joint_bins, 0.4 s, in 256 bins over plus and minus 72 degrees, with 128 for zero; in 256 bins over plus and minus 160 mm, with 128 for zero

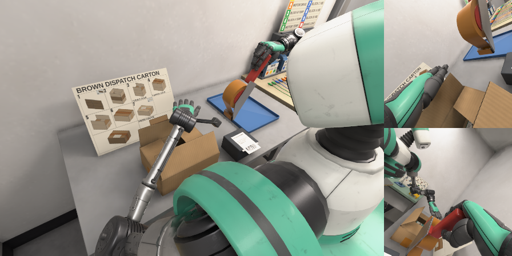R joints 49 55 -6 73 130 -105 -65, 455 -340 368, 3 62 -78, 1 78 62, 16, tips 14 31 124, 23 61 126, 7 63 126, -10 43 56, -22 42 51. L joints 37 25 -46 119 22 -68 24, 482 -33 181, 26 -17 -95, -77 55 -31, 30, tips 55 -104 74, 27 -144 96, 5 -153 102, -17 -145 97, -39 -123 85. Torso joints 280. Base. Camera 0 312 692, 59 -46 -66, -56 -83 7

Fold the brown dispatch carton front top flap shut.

115 128 141 132 142 129 130 3 128 128 128 128 128 128 128 128 128 128 128 128 128 128 128 121 129 125 127 122 135 129 77 128 128 128 128 128 128 128 128 128 128 128 128 128 128 128 128 128 128 128
